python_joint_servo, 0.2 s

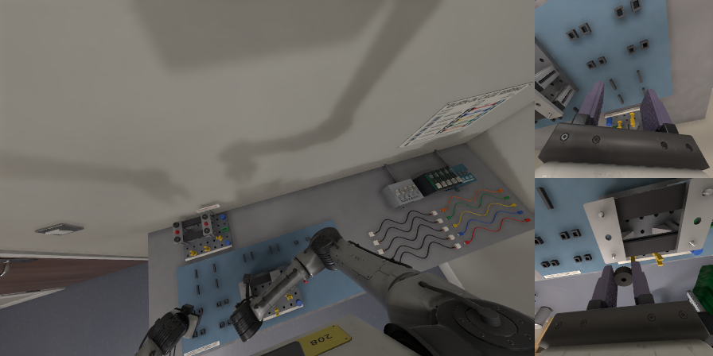R joints 27 3 -109 101 24 -89 -68, 95 85 195, 0 0 -100, -1 -100 0, 24. L joints -27 54 -38 121 19 -65 21, 133 309 186, 0 0 -100, 53 85 0, 54. Torso joints 744. Base. Camera 218 -18 1011, 41 -13 -90, -30 -95 0
right.servo_j([0.464, 0.051, -1.907, 1.766, 0.423, -1.560, -1.195])
right.gripper.move(0.024)
left.servo_j([-0.477, 0.950, -0.657, 2.113, 0.329, -1.137, 0.368])
left.gripper.move(0.054)
torso.move(0.744)
base.move(0.000, 0.000, 0.000)

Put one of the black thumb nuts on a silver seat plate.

right.servo_j([0.447, 0.002, -1.907, 1.670, 0.421, -1.518, -1.212])
right.gripper.move(0.000)
left.servo_j([-0.476, 0.949, -0.657, 2.113, 0.329, -1.136, 0.368])
